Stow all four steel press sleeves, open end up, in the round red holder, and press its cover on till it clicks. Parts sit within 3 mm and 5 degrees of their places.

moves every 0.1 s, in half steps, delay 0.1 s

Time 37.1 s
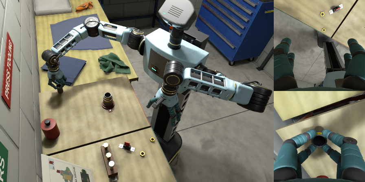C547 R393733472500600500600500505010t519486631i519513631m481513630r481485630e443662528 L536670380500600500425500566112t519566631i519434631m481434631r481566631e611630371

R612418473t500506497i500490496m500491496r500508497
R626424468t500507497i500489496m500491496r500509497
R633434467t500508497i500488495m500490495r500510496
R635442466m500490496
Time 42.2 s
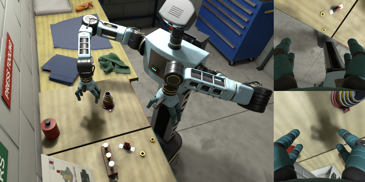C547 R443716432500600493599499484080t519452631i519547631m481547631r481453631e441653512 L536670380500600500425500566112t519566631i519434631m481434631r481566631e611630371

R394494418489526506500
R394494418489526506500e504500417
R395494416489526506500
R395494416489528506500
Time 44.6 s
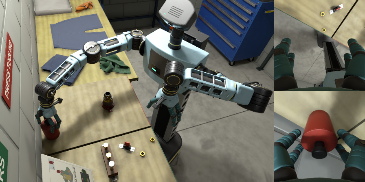C547 R398731397488597481585500448074t519455631i519545631m481545631r481455631e449667470 L536670380500600500425500566112t519566631i519434631m481434631r481566631e611630371

hold
R503500503i500496500m500495500r500505500
Rt500505500i500496500m500495500r500505500
Rt500505500i500496500m500499500r500501500
Rt499500500i500495500
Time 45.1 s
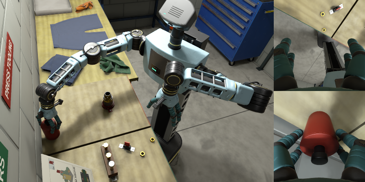C547 R398732397488597481585500448064t519461631i519540631m481541631r481460631e449667470 L536670380500600500425500566112t519566631i519434631m481434631r481566631e611630371

Rt500506499i500490499m500489499r500511499
Rt500520497i500470494m500468494r500531494
Rt500532491i500454484m500452484r500547483
Rt500534489i500451479m500449479r500550479
hold
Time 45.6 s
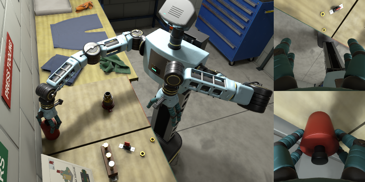C547 R398732397488597481585500448058t519464630i519538631m481539631r481463631e449667470 L536670380500600500425500566112t519566631i519434631m481434631r481566631e611630371

R503496503m500449479
R504496506t498532491i500451480
hold
hold
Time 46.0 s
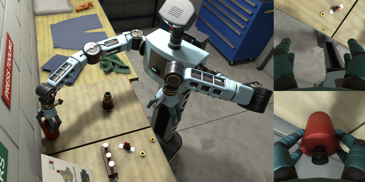C547 R399732397488597481585500448057t520464630i519538631m481539631r481463631e449667471 L536670380500600500425500566112t519566631i519434631m481434631r481566631e611630371

hold
hold
R505482504
R511464509500496500500
R533442525500484500500
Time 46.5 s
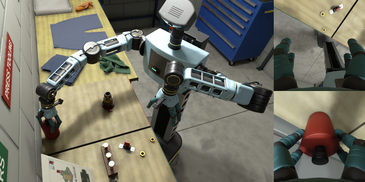C547 R399732397488597481585500448057t519464630i519538631m481539631r481463631e448667471 L536670380500600500425500566112t519566631i519434631m481434631r481566631e611630371

R556428547500470500500
R578422565500458500500
R592424578500452500500e469446624
R601432584501448498500e480456620
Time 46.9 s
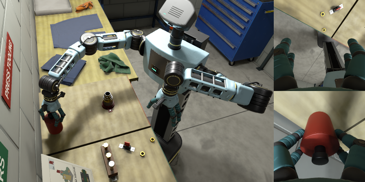C547 R407720404491597479592501462057t519464630i519538631m481539631r481463631e442657489 L536670380500600500425500566112t519566631i519434631m481434631r481566631e611630371

R604438586501444498500
R609446585502442496500
R609450585501442498500
R610454588501442498500
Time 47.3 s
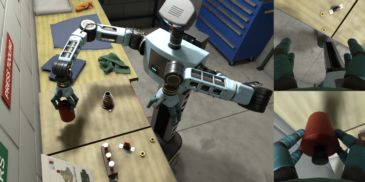C547 R423711417497597477600501491057t519464630i519538631m481539631r481463631e440653507 L536670380500600501425500566112t519566631i519434631m481434631r481566631e611630371

R610458588501440498500
R611464591503440499500
R612470589503440499500
R612476589503440499500
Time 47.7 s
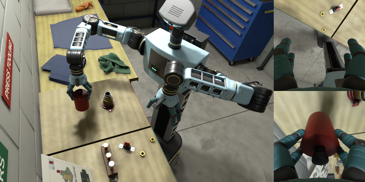C547 R441704431504597477597501523057t519464630i519538631m481539631r481463631e442654522 L536670380500600500425500566112t519566631i519434631m481434631r481566631e611630371

R613482590502438496500
R612488589502438496500
R606494586501442498500
R587502571503452499500
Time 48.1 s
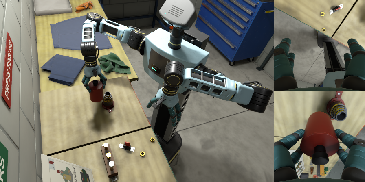C547 R456702443511597480587501550057t519464630i519538631m481539631r481463631e444657530 L536670380500600500425500566112t519566631i519434631m481434631r481566631e611630371

R563508550503466499500
R537508530503480499500
hold
hold
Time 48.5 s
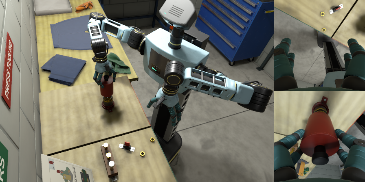C547 R468702453515597483574501568057t519464630i519538631m481539631r481463631e446659537 L536670380500600500425500566112t519566631i519434631m481434631r481566631e611630371

hold
hold
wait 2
R503500499
hold
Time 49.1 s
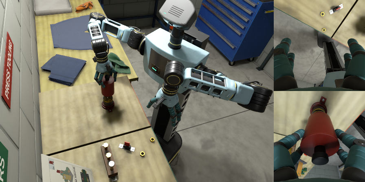C547 R468703453515597484573500569057t519464630i519538631m481539631r481463631e447659537 L536670380500600500425500566112t519566631i519434631m481434631r481566631e611630371

hold
R502500501
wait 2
R500510500
R498524499
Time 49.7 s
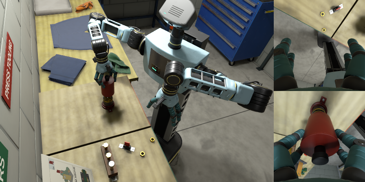C547 R468703453515597484573500569057t519464630i519538631m481539631r481463631e447659537 L536670380500600500425500566112t519566631i519434631m481434631r481566631e611630371

R498548499
R500566500
R502580501e501512503
R502584501e499510497
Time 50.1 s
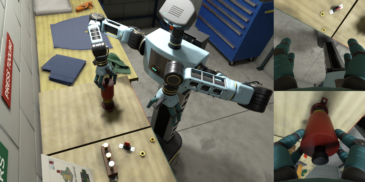C547 R468711453515597484573500569057t519464630i519538631m481539631r481463631e446662537 L536670380500600500425500566112t519566631i519434631m481434631r481566631e611630371

R504578502
R504566502
R503550503
R501536503
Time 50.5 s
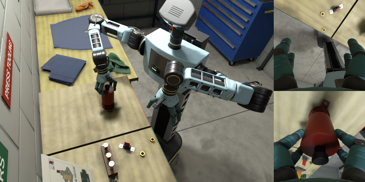C547 R468724453516597484573500569057t519464630i519538631m481539631r481463631e446663537 L536670380500600500425500566112t519566631i519434631m481434631r481566631e611630371

R502526501i501451479m501450479r501549479
R502524501
R502522501
R502520501
